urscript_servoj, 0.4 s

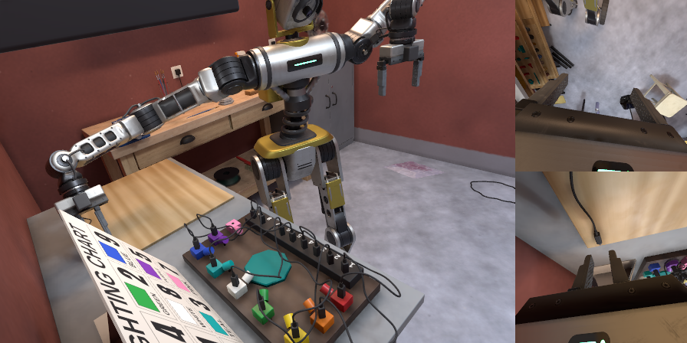R joints 128 120 -118 66 -78 77 107, 228 -683 74, 50 17 -85, -33 94 0, 28. L joints -12 127 34 140 -53 73 -120, 262 219 260, 0 0 -100, 0 100 0, 110. Torso joints 464. Base. Camera 974 -459 524, -85 25 -47, 35 92 -15
servoj([2.2377, 2.0955, -2.0649, 1.1464, -1.3673, 1.3421, 1.8676]) # right
rq_move(191) # right
servoj([-0.2147, 2.2247, 0.5937, 2.4403, -0.9200, 1.2786, -2.1014]) # left
rq_move(0) # left
set_torso([0.464])
set_base([0.000, 0.000, 0.0000])

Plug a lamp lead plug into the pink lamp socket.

servoj([2.4248, 2.1445, -2.2018, 0.9603, -1.2198, 1.3229, 1.6351]) # right
set_base([0.000, 0.000, 0.0001])
